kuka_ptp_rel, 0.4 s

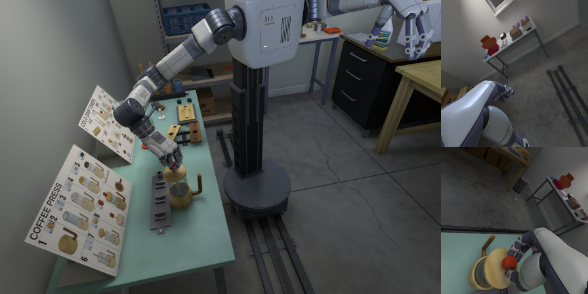R joints -32 53 45 94 91 -79 -61, 340 -562 194, -1 0 -100, 79 62 0, 19, tips 14 28 124, 24 63 125, 6 60 124, -10 40 63, -21 39 56. L joints 105 12 -74 80 66 -97 63, 609 -13 545, 0 0 -100, -100 0 0, 96, tips 15 12 123, 21 -106 124, 4 -106 125, -13 -107 122, -28 -104 102. Torso joints 778. Base. Camera 1015 -647 776, -72 29 -63, 43 90 -8

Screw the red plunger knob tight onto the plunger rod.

R: PTP_REL {A1 -2.00, A2 -10.42, A3 1.43, A4 17.24, A5 -33.00, A6 8.29, A7 52.25}
R: GRIP(4.3)
R: SET_ring({ring_x 0.1, ring_y -0.1, ring_z -2.7})
R: SET_little({little_x -0.3, little_y -0.6, little_z -1.8})
L: PTP_REL {A1 -0.02, A2 -0.10, A3 -0.04, A4 -0.11, A5 -0.03, A6 0.03, A7 -0.01}
